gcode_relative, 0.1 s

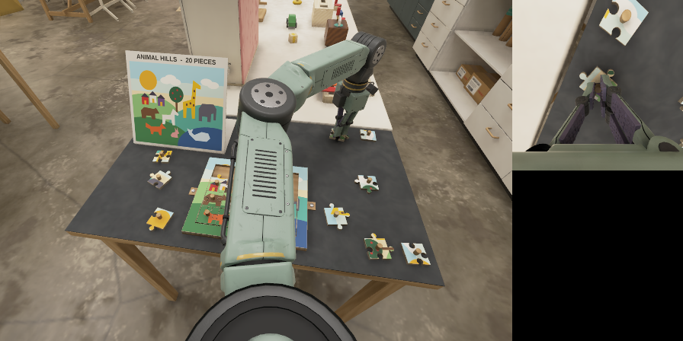R 873 -164 35, 0 0 -100, -87 -49 0, 8. Base. Camera 233 12 529, 65 10 -75, 15 -99 0

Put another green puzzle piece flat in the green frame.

G91 G1 X-3.0 Y3.1 Z8.3 A0.0 B0.0 C0.0 S0.3
